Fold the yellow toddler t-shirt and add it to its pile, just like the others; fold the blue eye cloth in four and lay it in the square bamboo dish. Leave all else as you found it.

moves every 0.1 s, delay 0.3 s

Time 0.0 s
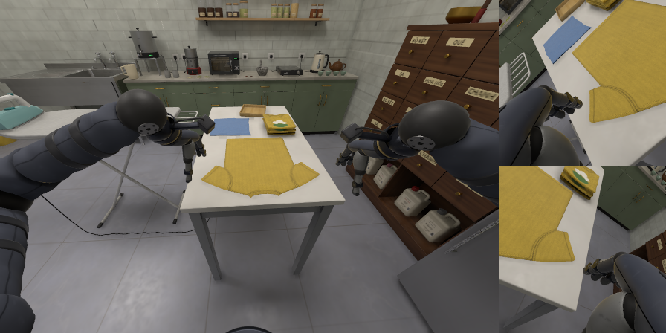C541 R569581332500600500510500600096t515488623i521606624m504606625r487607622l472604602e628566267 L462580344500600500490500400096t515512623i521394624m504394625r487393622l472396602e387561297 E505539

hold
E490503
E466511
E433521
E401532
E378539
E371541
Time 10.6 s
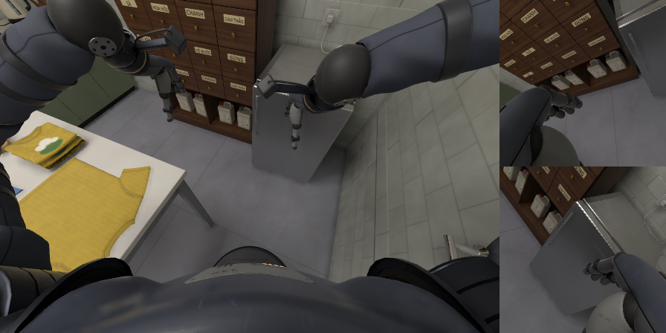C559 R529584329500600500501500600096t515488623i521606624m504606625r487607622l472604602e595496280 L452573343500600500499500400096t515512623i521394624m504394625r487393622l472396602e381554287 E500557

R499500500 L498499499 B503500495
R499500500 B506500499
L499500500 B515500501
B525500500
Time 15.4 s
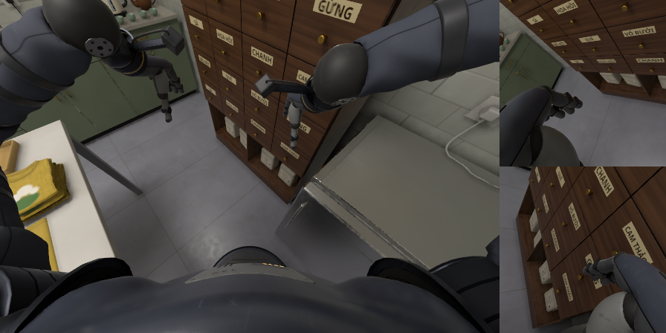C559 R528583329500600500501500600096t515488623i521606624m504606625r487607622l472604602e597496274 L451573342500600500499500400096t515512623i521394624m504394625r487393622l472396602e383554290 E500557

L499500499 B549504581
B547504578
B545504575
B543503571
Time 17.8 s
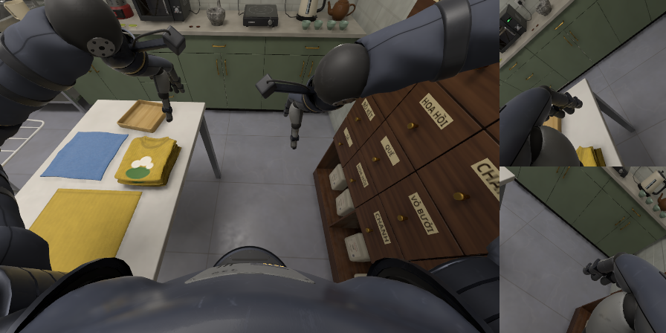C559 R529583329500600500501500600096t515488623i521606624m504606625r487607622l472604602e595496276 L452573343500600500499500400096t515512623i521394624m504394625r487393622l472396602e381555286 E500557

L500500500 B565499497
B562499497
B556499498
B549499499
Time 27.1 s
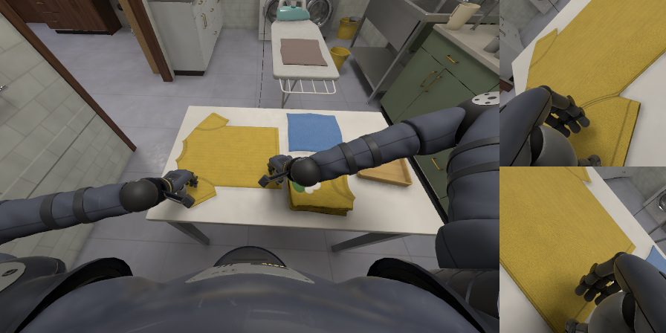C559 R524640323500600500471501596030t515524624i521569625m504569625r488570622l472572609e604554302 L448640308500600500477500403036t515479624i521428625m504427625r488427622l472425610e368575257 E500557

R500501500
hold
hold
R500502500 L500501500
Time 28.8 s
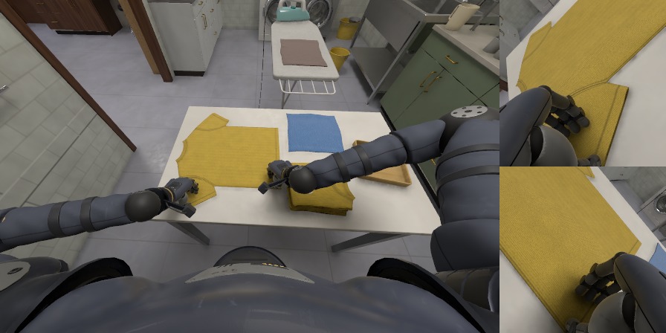C559 R525648323500600502471498596029t515525624i521569625m504569625r488570622l472572609e603561302 L448648306500600501477501403035t515478624i521428625m504428625r488427622l472425610e368577256 E500557

Rt500498501
hold
R500506500i501501500m499501500 L499505500i500499501
Rt501498501 L499506500t500501501
R501507500
Rt502497501
Lt500501500
Rm501500501
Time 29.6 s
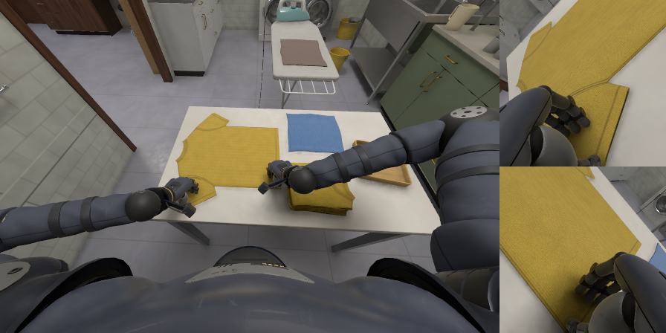C559 R524647323500600503471498596030t514525624i521570625m504570625r488570622l472572609e603561302 L448648306500600501477501403035t515479624i521428626m504428625r488427622l472425610e368577257 E500557

R501506501t502496501i499500501 Lm500499500
R501504501 L499504499
R501502500t501498500i499500500m500499500r500497500l500497500 L499502499t500499500i500501500m499500500r500504500l500503500
R501502500t501505499i500497499m500498499r500493500l500493500 L499502501t500495499i500504499m500502500r500508500l500507500
R500502501t501510498i500495499m500496499 Lt501490498i500507498m500503499
Rt501515496i500492498m500495498 L500501501t501484496i500509498m500505499
Rt501519494i500490497m500495498 L500501501t502480494i499511497m500506498l500502500
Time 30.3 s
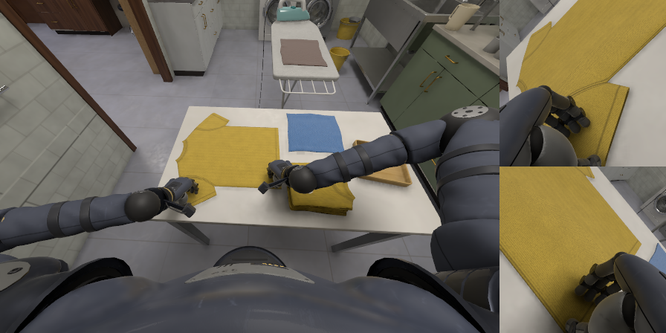C559 R525647323500600502471498596030t515525624i521570626m504569626r488570622l472571609e603561302 L448647306500600500477501403035t515478624i521428626m504428625r488428622l472426610e368576256 E500557

R500501501t501516495i500491498m500495499r500498500l500498500 L500501502t502481494i499511498m500506499r500502500l500502500
Rt501511496i500493498 L500500502t501487496i500509498m500505499r500503500l500503500
R500500501t501507498i500494499m500496500r500497500l500497500 L501500502i500506499m500505500r500504500l500504500
R499500502r500497500l500497500 L501500502t500495499i500507499m500504500r500504500l501505500
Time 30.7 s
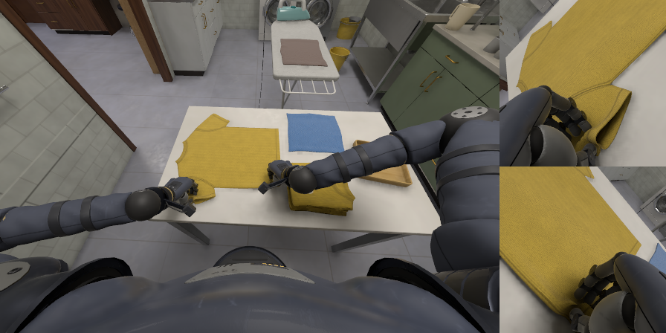C559 R525648323500600502471498596008t516540621i521561624m504564623r488563622l472565609e603561301 L447648306500600500477500403011t516462621i521438623m504433624r488435622l472432610e368577256 E500557

Rm500496499r500497500l500497500 L500500502m500503500r500504500l501504500
Rt500508497i499493498m500496499r500497500l500497500 L500500502m500503500r500504500l500504500
R500501501 L500501502t500495499i500507498r500504500l500504500
R500501502t501511496i499491497m500496499r500498500 L501501502t500493498i500508497m500502500
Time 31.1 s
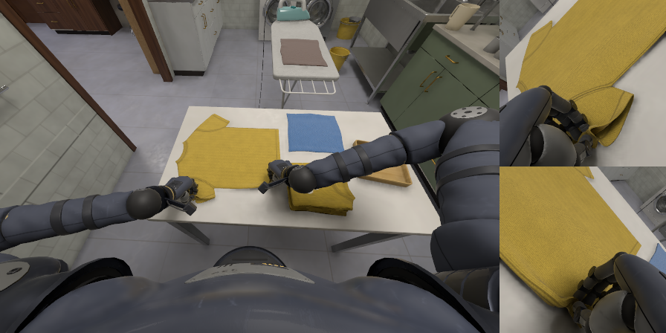C559 R524648324500600502471498596000t517545620i521559624m504561624r488560622l472562609e603561302 L448648307500600500477500403000t517455619i521441624m504440623r488439622l472437610e368577257 E500557

Rt501512495i500490497m500495499l500499500 L501501502i499509498m500502500r500502500
Rt501514494i500489496 L500501503t501490496i499511497m500503500l500502500
R500501501t502516493i500487496m500494498r500499500l500498500 Lt501487494i499513495m500504499r500502500
R499501502i499486495r500498500 L500501502t501484493i499514495m500504499r500502500l500502500
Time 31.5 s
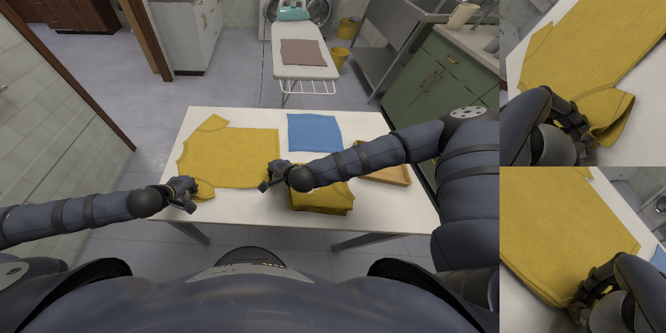C559 R524648324500600503471498596000t516545620i520559624m504559624r488557622l472559609e603561302 L448648308500600500477500403000t517455620i521442624m504442623r488444622l473442610e368577257 E500557

Rt502517492m501493497 L501501502t502482492i499515494m500504498r500502500
Rr500498500l500499500 L501501502m501504499r500502500l500502500
R500501501 Lt502482491i499516493
Lt502482491m501504499
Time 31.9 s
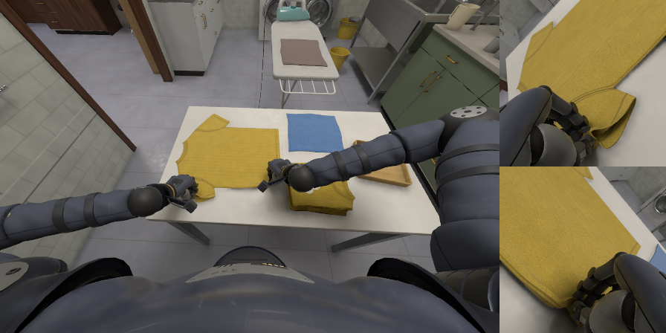C559 R524647325500600503471497596000t517546621i521559625m504559625r488556622l472557609e603561302 L448647309500600500477500403000t517455621i521443625m504445623r488446622l472444610e368577258 E500557

Ri499485494 Lt502481491i500517493m500504498r500501500l500501500
hold
Rm500492497
Lm500503499r500501500l500501500
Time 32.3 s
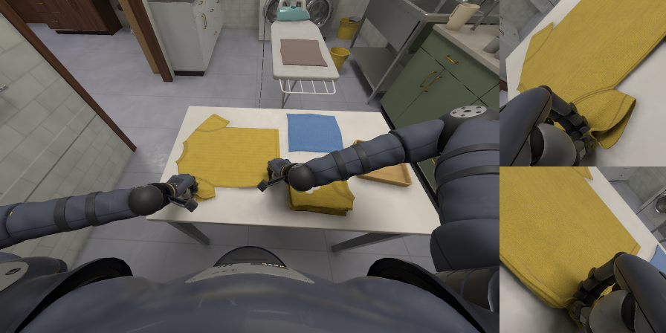C559 R524647325500600503471497596000t517546621i521559625m505559625r488554622l472556609e603561302 L448647309500600500477500403000t516454621i520442625m505446624r488448622l472446610e369578258 E500557

Lm500503499
Rt502518491l500499500
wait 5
R500499500498501500500e499494502 L500496501498500500500
R500496501496502500500 L500490502496499501500
R500495502495502500500 L500487503496498501500t501482491i496518493
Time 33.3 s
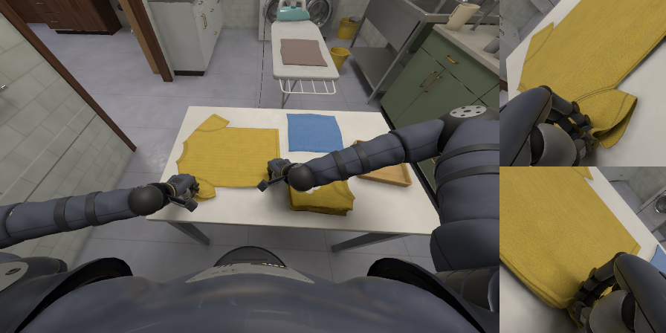C559 R524647325500600503471497596000t516546621i520559625m504558625r488554622l472556609e603561302 L448647309500600500477500403000t518454621i524443625m504449622r488449622l472447610e369578258 E500557

R500494502495502500500 L501486503496498500500
R500494502496503500500 L501486505495498500500r500501500
R500494502496503500500 L500486506495498500500t503482491m500501500l500501500
R501495503496502500500 L500487507496498501500
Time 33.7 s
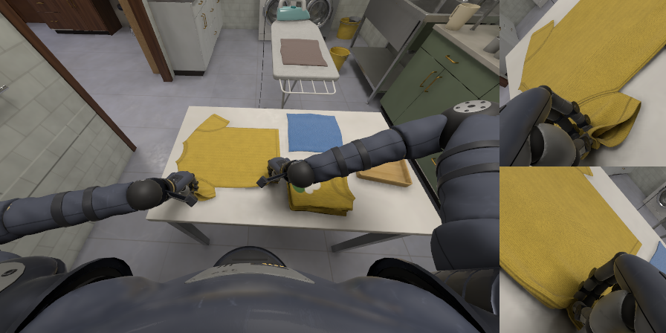C559 R524646325500600498473502596000t516546621i520559625m504558625r488554622l472555609e602558302 L448644310499600496479496402000t516453621i523442626m504450622r488449622l472447610e369576259 E500557

R501494504495502500500 L501487509496498501500i500519493
R501495504495503500500 L501487509495498501500m500502499
R500494504496503500500 L501487510495498500500t503481490
R500495504496502500500 L501488511496498500500t503482491i496519492r500501500l500501500
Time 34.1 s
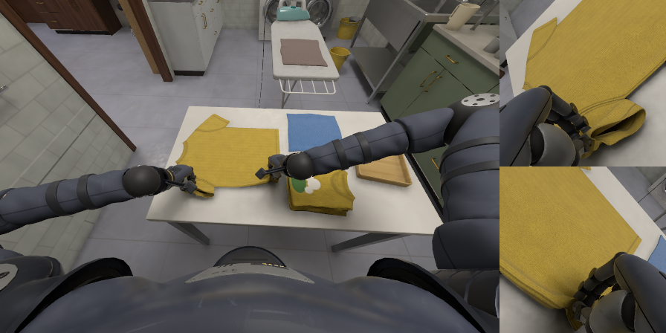C559 R524644326500600492477508597000t516546621i520559625m504558625r488554622l472555609e602555303 L448638312499599489482490402000t515453621i520442626m504450622r488450622l472448610e369575262 E500557

R500495504495502500500 L500489513496498501500m501503499
R500495505495502500500 L500490513496498501500
R501495505496502499500e497490502 L501490514496499501500t504482491
R501496505496503499500e494491503 L501490515496499501500
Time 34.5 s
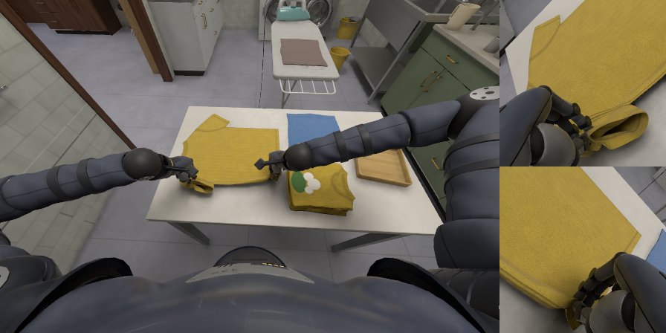C559 R524641327499599485481514597000t516546621i520559625m504558625r488554622l472555609e601552303 L449633316499598483485483403000t515451620i524443626m504450623r488450622l472448610e371574267 E500557

R500496505495503500500 L501491515496498500500
R500496506495502500500 L501492516496498500500
R501496506495502500500 L501492516495498501500
R501496506496502499500 L501493517496498501500
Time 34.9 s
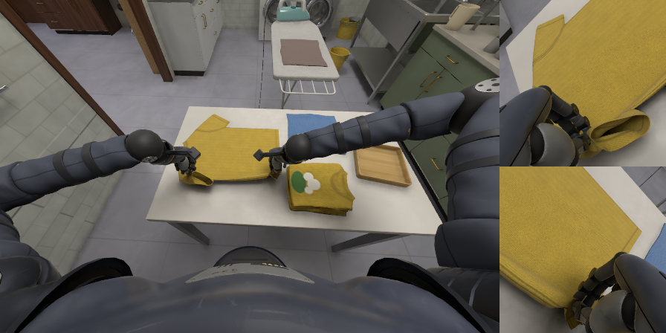C559 R524640329499598478484521596000t516546621i520559625m504558625r488554622l472555609e600549304 L449629322498597476487476404000t514451621i522443626m504449623r488451622l472449610e374574273 E500557

R501496506496502499500 L501495517496498501500i498520492e508495515
R500497506496503499500 L501495518496498501500e509497515
R500498506495503500500 L501495518496498501500r500501500e511499515
R500498506495502500500 L501497518496498501500l500501500
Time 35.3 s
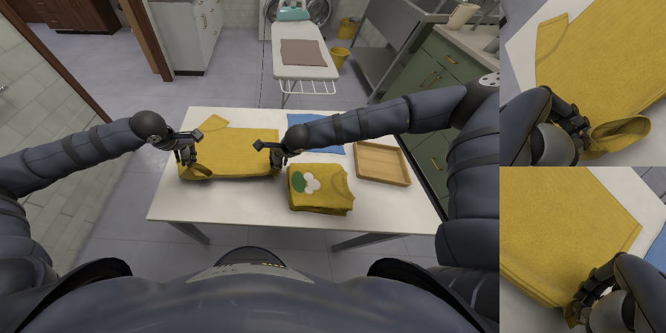C559 R525638331498596471487528595000t516546621i520559625m504558625r488554622l472555609e599547304 L449625328498595470490470405000t514451621i522443626m504449623r488451622l472449610e377574279 E500557

R501498506496502499500 L501498517496498501500m500504498
R501499504 L501499510
L500499503
hold
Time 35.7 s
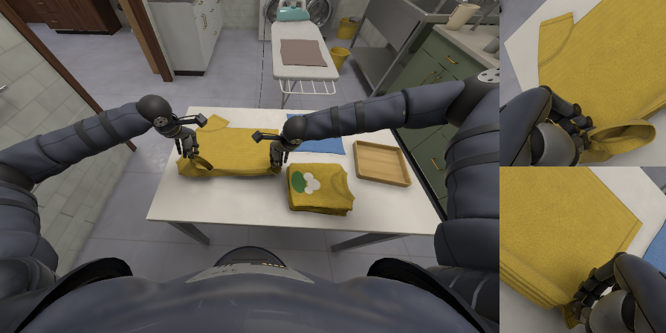C559 R525637334498594465491535593000t516546621i520559625m504558625r488554622l472555609e597546305 L450624336498593464494464407000t516450620i526445626m505450623r488452622l472449610e382573285 E500557

hold
hold
hold
hold
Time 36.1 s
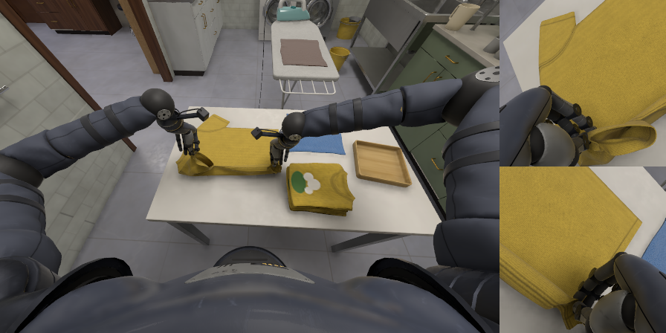C559 R525637335498593463492536593000t516546621i520559625m504558625r488554622l472555609e596546306 L450623339498592462495462408000t515450620i526445626m504450623r488452622l472450610e383573287 E500557

hold
hold
L500500500
hold
hold
